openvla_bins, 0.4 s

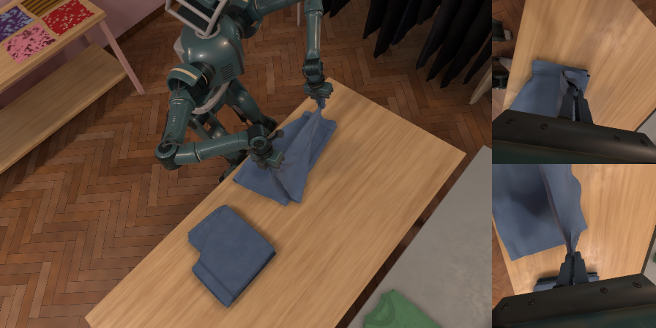R 103 28 1273, 32 56 76, 81 26 -53, 4. L 326 -253 1485, 32 57 76, 79 27 -54, 6. Base. Camera 2135, -12 -48 -87

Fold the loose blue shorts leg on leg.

109 124 151 127 141 124 0 121 127 138 122 138 125 17 128 128 128
